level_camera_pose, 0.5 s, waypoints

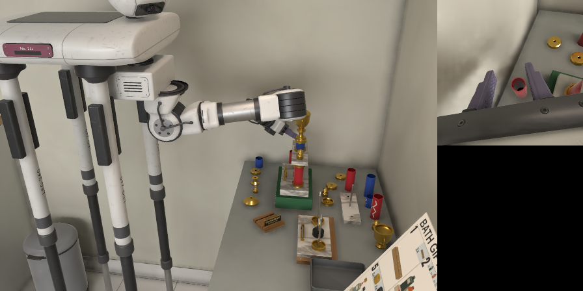R 276 690 1517, 75 61 28, 35 0 -94, 46. Base. Camera 856, -1 44 90, 100 3 0
R569672629575561528535500406046 B500500500

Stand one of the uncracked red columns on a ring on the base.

R571686629577559527533500406049
